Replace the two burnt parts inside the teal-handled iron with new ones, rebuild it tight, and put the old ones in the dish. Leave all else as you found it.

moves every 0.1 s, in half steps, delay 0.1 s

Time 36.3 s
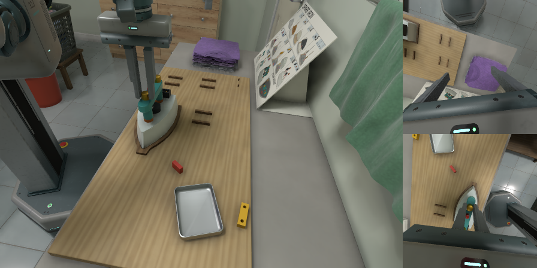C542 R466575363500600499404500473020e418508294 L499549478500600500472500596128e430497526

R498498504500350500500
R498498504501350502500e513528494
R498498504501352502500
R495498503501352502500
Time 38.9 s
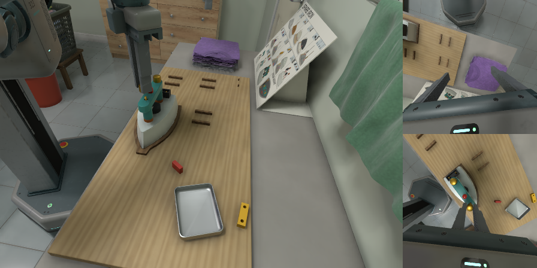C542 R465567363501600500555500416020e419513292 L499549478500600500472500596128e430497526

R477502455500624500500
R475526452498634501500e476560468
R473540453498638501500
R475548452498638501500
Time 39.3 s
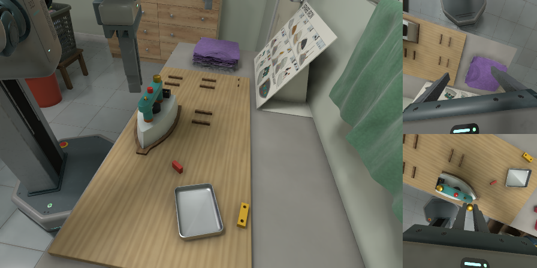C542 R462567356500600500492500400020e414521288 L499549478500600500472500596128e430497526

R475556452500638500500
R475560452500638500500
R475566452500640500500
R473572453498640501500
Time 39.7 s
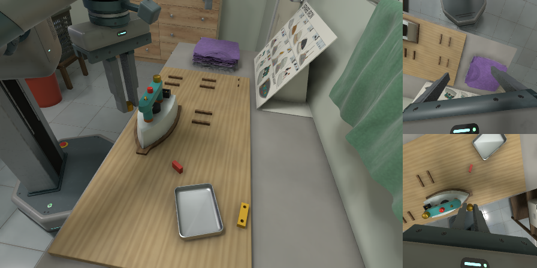C542 R459576348500600501426501433020e411539283 L499549478500600500472500596128e430497526

R474576455498636501500e478644490
R476578458498624501500e472622496
R479576462498610501500e458598493
R482574467498594501500e454570493
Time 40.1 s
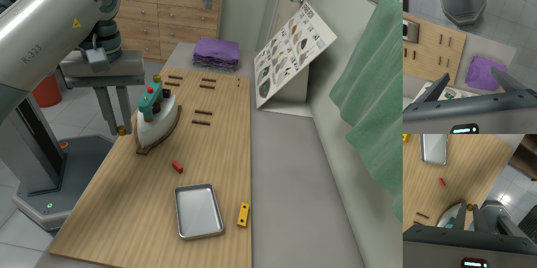C542 R456589341500600501400500498020e406560282 L499549478500600500472500596128e430497526

R484570475498572501500e453550492
R489564483500550500500e459532495
R492552491e465516493
R495540496e476506496
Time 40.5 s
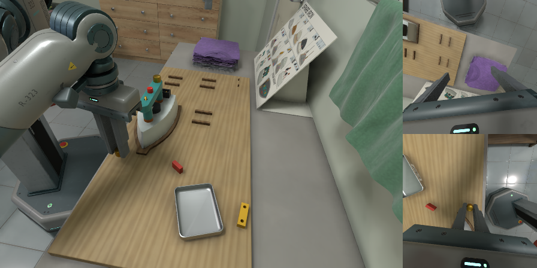C542 R454600337500600500407500536020e399567281 L499549478500600500472500596128e430497526

R497530499e483500496
R498522501e488496496
Re494496499
hold
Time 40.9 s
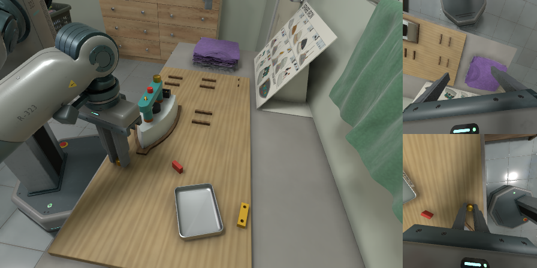C542 R453605336500600500408500539020e397567280 L499549478500600500472500596128e430497526

hold
hold
hold
R497498502500500500513
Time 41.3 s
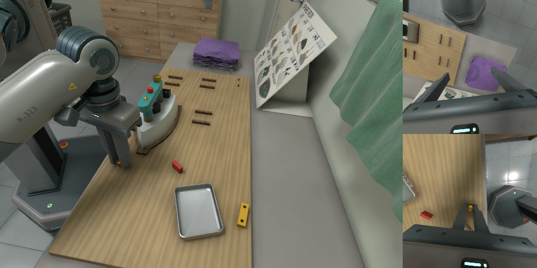C542 R453606336500600500408500539020e397567280 L499549478500600500472500596128e430497526

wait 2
R498498501
R498490501
R498462501
R499428506500506500500
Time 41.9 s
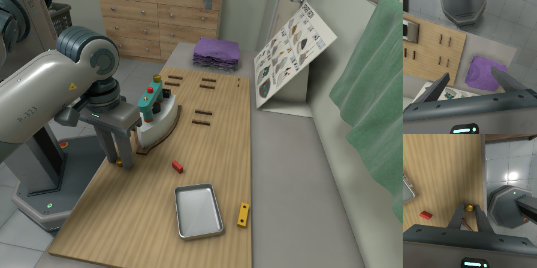C542 R453605337500600500408500539033e397567280 L499549478500600500472500596128e430497526

R502392515500522500500
R507374531500544500500
R514372550500574500500
R519384568500602500500
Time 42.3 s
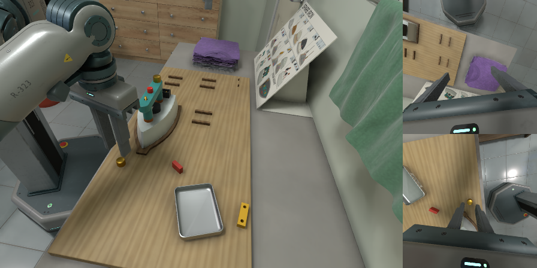C542 R454590339500600500414500551033e405555281 L499549478500600500472500596128e430497526

R522404581500620500500
R524424588500632500500
R526440592500638500500e552352543
R527452594500642500500e544352548
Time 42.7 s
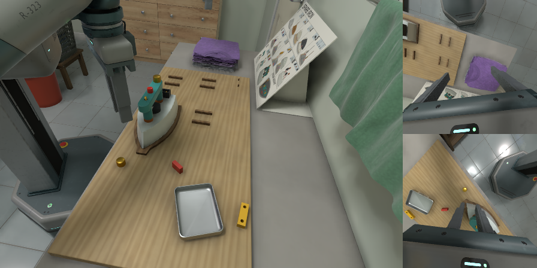C542 R458575351500600499461501592033e415532285 L499549478500600500472500596128e430497526

R528462595502644499500e542360556
R528468595502646499500e542372564
R528478595502646499500e543382570
R528484595502646499500e543388577
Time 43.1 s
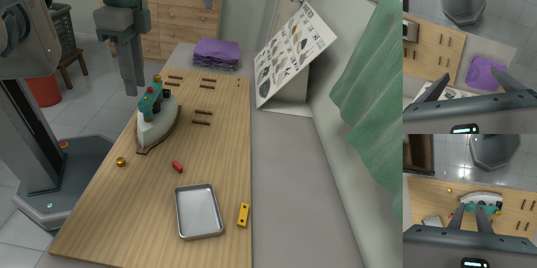C542 R463569366500600499537501593033e422510295 L499549478500600500472500596128e430497526

R528492595502644499500e541396581
R526496592503638498500e536404584
R522504578503616498500e531426573
R517506558502588499500e526448557
